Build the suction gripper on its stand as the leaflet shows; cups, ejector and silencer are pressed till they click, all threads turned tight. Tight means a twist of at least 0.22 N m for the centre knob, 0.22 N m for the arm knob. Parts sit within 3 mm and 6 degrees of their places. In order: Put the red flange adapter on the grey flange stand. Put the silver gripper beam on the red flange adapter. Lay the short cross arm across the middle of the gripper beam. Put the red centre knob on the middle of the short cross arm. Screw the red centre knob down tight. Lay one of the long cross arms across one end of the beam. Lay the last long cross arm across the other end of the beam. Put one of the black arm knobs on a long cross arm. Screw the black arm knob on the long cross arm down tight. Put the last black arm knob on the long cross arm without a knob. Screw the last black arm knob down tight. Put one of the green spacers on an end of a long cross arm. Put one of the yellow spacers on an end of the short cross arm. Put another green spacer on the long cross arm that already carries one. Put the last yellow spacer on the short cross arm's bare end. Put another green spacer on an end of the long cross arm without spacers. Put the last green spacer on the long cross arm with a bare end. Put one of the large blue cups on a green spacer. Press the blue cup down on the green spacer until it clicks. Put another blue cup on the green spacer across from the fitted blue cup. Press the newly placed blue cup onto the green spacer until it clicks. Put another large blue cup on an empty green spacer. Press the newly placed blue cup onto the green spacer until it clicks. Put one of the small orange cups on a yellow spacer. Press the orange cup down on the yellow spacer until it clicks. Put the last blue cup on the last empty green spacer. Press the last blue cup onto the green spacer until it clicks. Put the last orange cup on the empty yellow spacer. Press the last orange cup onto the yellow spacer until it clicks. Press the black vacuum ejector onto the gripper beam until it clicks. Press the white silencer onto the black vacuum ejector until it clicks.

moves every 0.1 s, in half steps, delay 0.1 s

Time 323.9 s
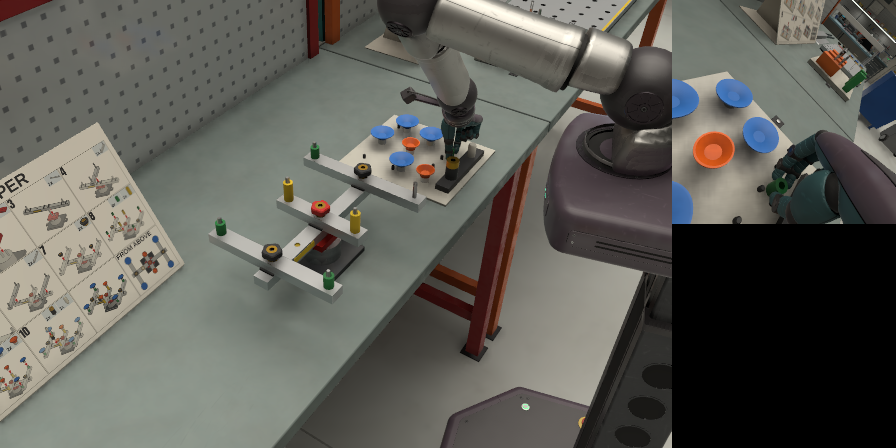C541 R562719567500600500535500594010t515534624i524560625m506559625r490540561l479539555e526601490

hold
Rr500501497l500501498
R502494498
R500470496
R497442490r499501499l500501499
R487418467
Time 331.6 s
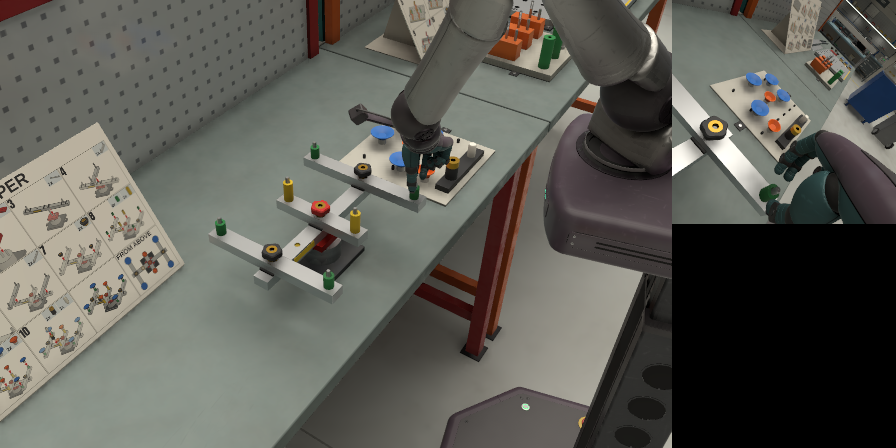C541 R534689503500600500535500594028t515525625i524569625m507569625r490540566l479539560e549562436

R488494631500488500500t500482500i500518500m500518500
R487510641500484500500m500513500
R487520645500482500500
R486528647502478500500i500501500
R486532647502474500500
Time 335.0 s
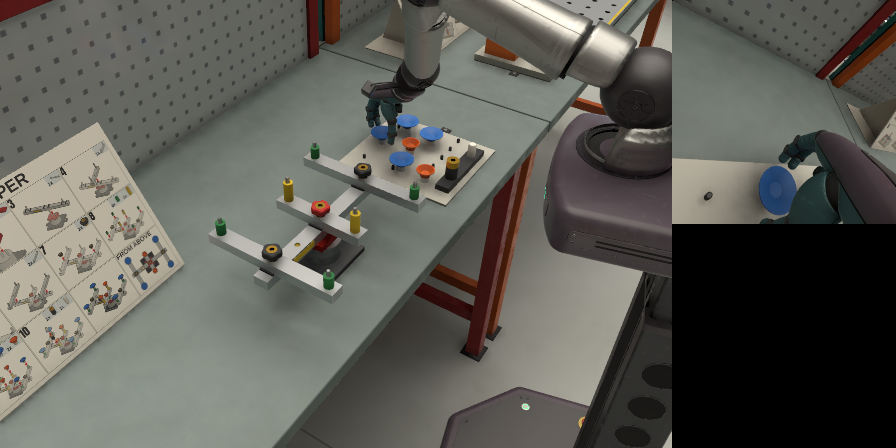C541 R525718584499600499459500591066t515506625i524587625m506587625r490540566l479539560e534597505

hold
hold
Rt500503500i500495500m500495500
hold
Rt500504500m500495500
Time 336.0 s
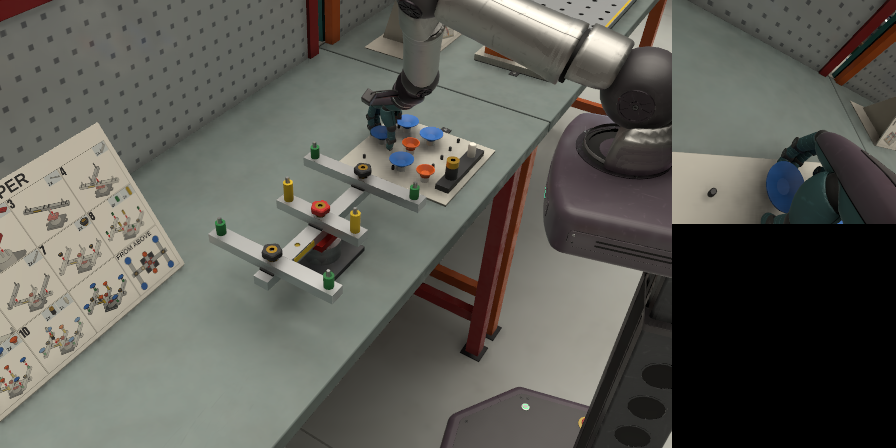C541 R525721583499600500458500591050t515512625i524578625m506577625r490540566l479539560e532601505

Rt500504500i500495500m500495500
Rt500505500i500495500m500495500
Ri500495500m500495500
Rt500505500i500495500m500495500
Rt499505500i500494500m500495500
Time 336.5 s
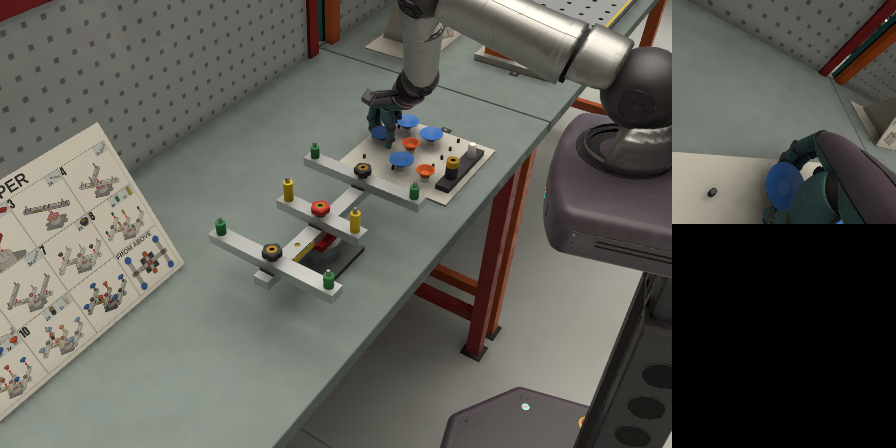C541 R525721583499600500459500591036t516518625i524570626m506569625r490540566l479539560e532601505

Rt499506500i500499500m500495500
Rt500500499m500495500
Rm500495500
Rm500495500
Rm500495500
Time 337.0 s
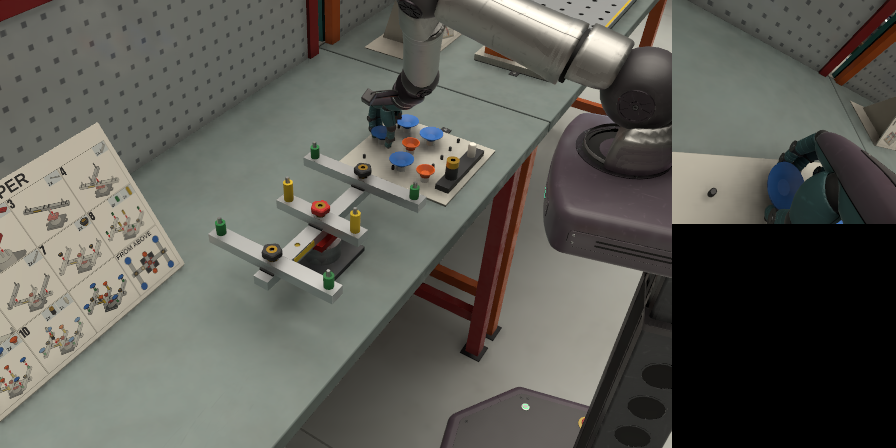C541 R525721583499600500459500591031t515520624i524569626m506562626r490540566l479539560e532601505

Rm500497500
Rt500510499i499494499m500496498r500500499l500500499
Rt501520496i499490497m500492495r500500497l501500497
Rt502527493i499487496m499489494
Rt501521495i499491498m499491496r500500497l501501497
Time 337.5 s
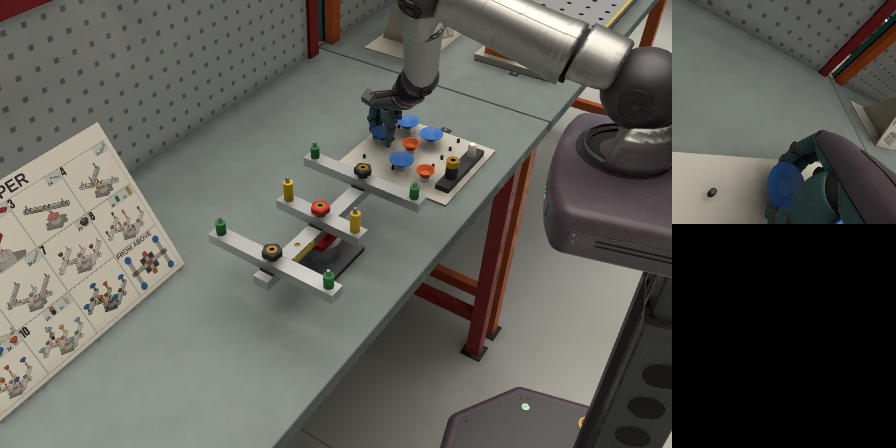C541 R525721583499600500459500591024t515523624i523565625m506559624r490540564l479539558e532601505

Rt501514497i499494499m500493497r500500497l501500497
Rr500500497
Rr500500497l500500498
Rr500500497l500500498
hold
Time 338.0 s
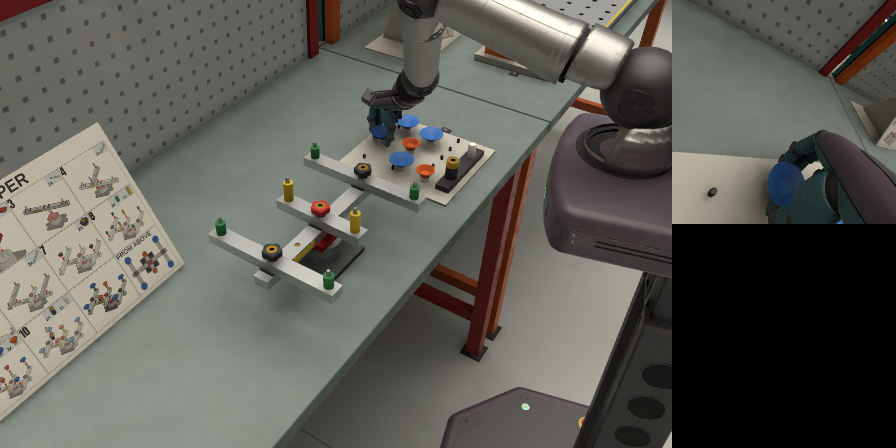C541 R525721583499600500459500591023t515524623i524566625m506559624r490540560l479539554e532601505

Rr500501498l500501498
R500492498
R498462496e505470492
R495428490500498500500r499501499l500501499e517430487
R480400470500494500500e522402472
R466392449500490498500e525390458
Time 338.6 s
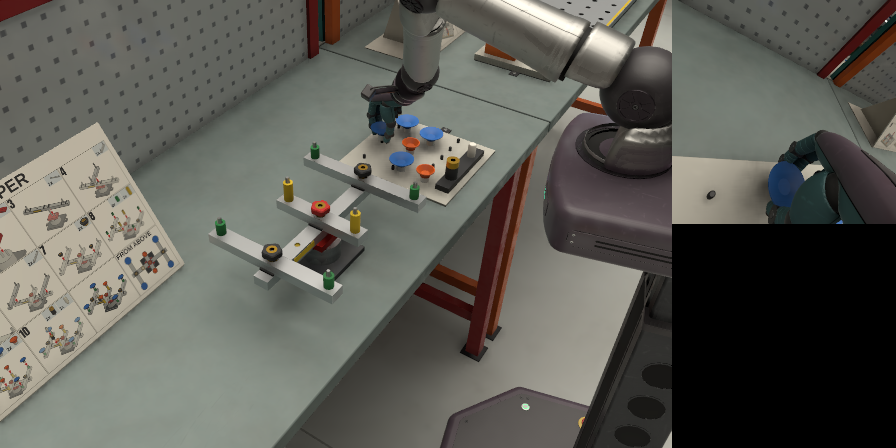C541 R524719583499600499459500591023t515524623i524566625m506559624r491541558l479540552e533597504

R449398428500488498500r500501499l500501499e523394442
R439410413500484498500e521404433
R431422402500482500500r500501499e521416431
R428432396500482500500r500501499
R424440390500482500500
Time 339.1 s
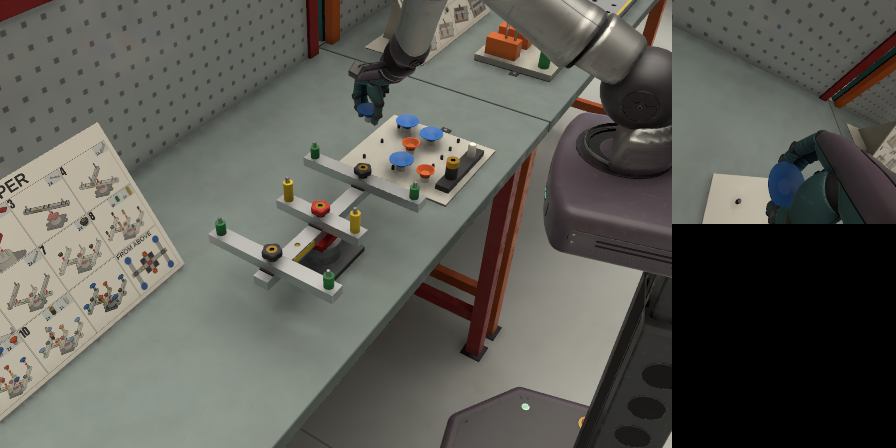C541 R516699572500600500452500588023t515524623i524566625m506559624r490542556l478542551e537578493

R423444388500480500500
R421450387500480500500
R421454387500480498500
R421460385500480498500
R421462385500480500500t500514497
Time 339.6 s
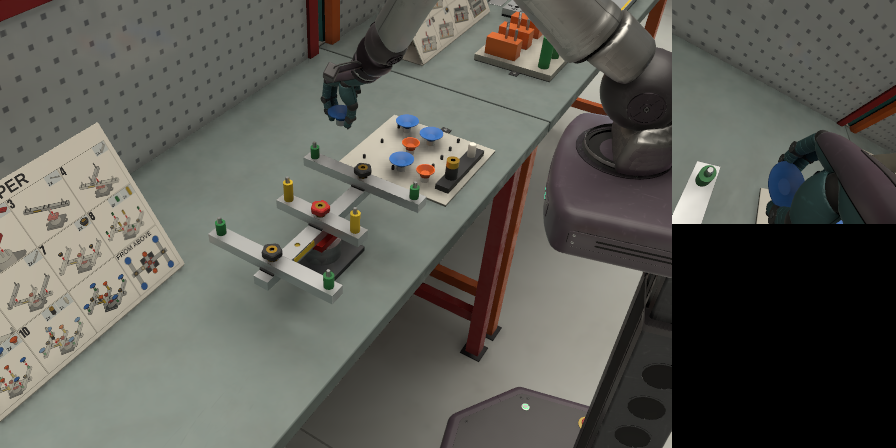C541 R500688551500600501441500581023t515524623i524566625m506559624r490543556l478542550e541566480

R421466385498480500500m499494497
R419468385498480500500
R417470385498478500500e521480494
R417474383500478500500t501515497i499492498m500493498e513488493
R417478383500478500500t501514497i499493498
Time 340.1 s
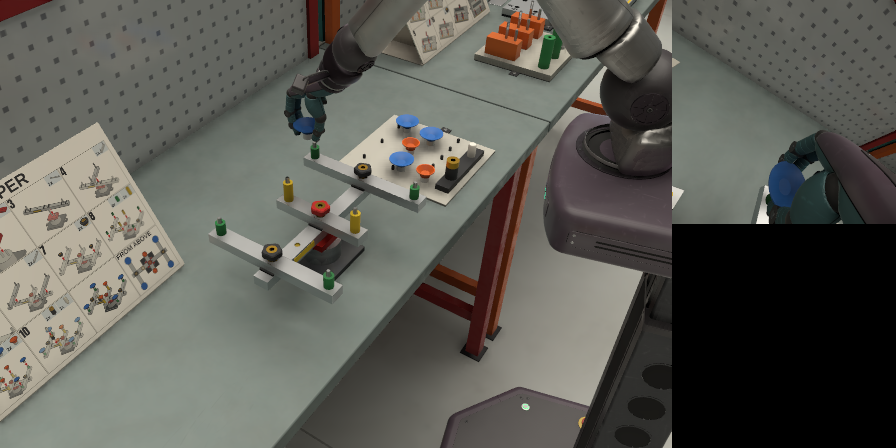C541 R482681526501600500430500571023t515524623i524566625m506559624r490543556l478542550e546559475

R417480383500480500500
R417484383500480500500
R417488381500480500500
R417494381500478500500
R419502383500478500500
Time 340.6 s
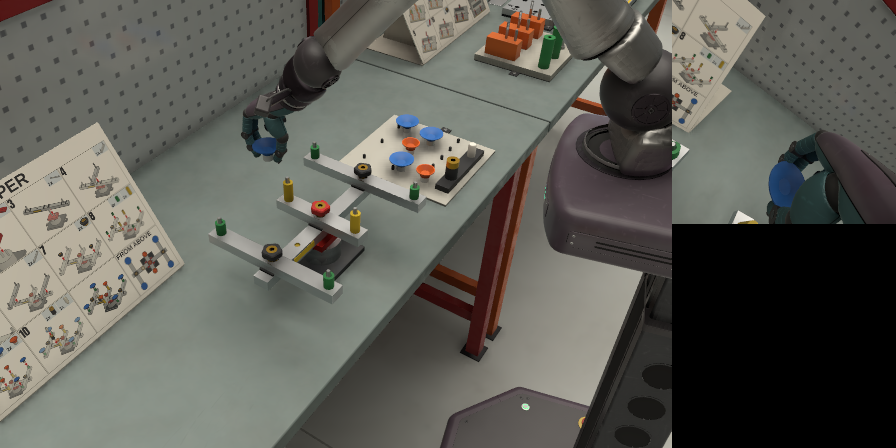C541 R465677503501600501420500560023t515524623i524565624m506559625r490543556l478542550e546559472

R419512385500478500500e459540483
R424528392500480500500e453550480
R440546415e452554476
R462558443500490502500
R480548470t502515497
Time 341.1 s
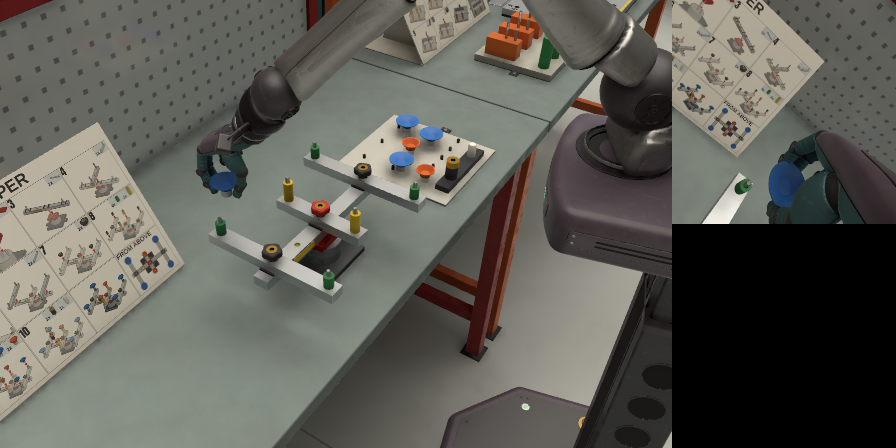C541 R449681481502600501413501549023t515524623i524565624m506559625r490543556l478542550e538567468

R493528487t502514497
hold
hold
hold
hold
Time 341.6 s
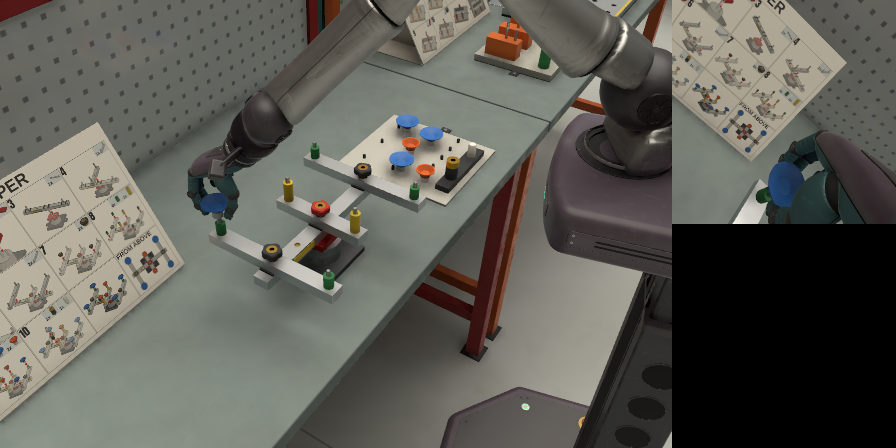C541 R447687477501600501412500547023t515524623i524565624m506559625r490543556l478542550e534572465

hold
hold
R504498502
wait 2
R506500504502500498500
R506502504502502496500
R506506504
R504510502
R504512502
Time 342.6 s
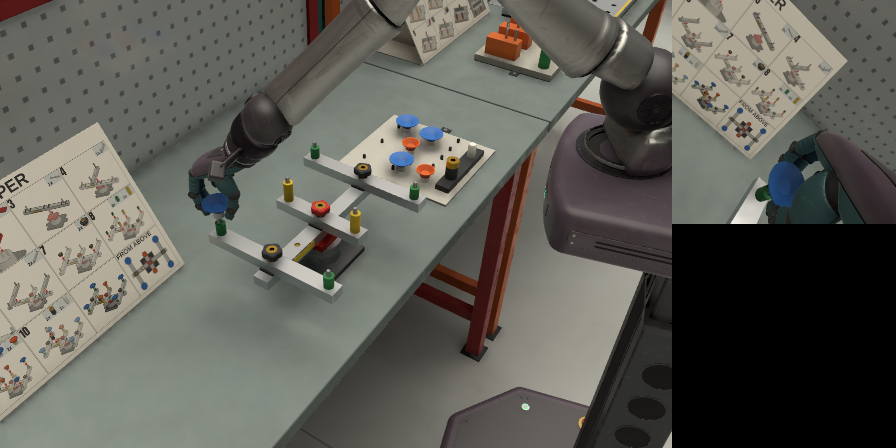C541 R447688478502600502412501547023t515524623i524565624m506559625r490543556l478542550e534572465

R502512500
hold
hold
hold
hold
